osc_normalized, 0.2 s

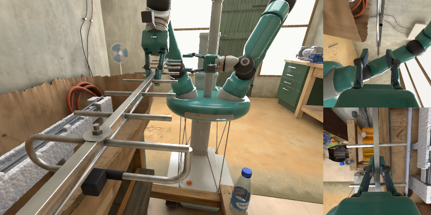R 620 -219 1032, 47 1 -88, 3 -100 1, 11. L 307 -139 1048, -22 -97 1, 3 0 100, 47. Camera 1027 -123 1117, -91 -16 -37, -17 98 -1

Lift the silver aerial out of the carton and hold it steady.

[0.004, 0.000, -0.001, 0.000, 0.000, 0.000, 1.00, 0.000, 0.000, 0.000, 0.000, 0.000, 0.000, 0.01]
